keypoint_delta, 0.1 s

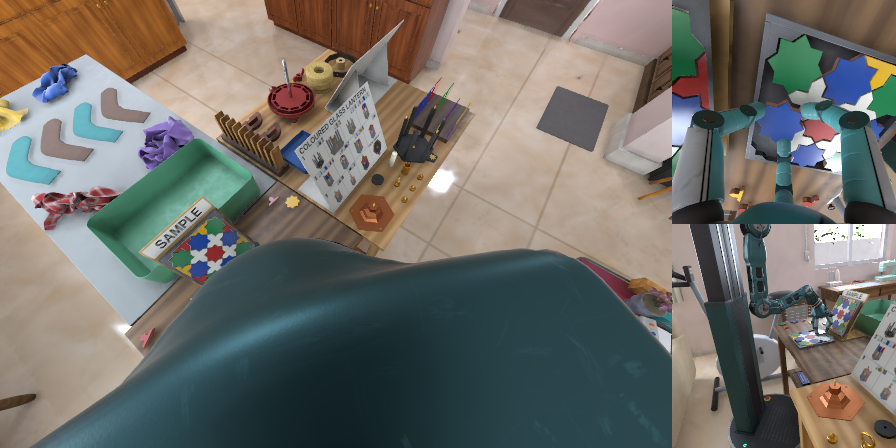R -279 780 133, 0 100 0, 63 0 -78, 48, tips 0 -33 152, 27 16 152, -28 16 151. Base. Camera 820, 0 91 41, 100 0 0

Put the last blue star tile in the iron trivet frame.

R500504500509500488491500512t500508498i488493495m512493496 B500500500
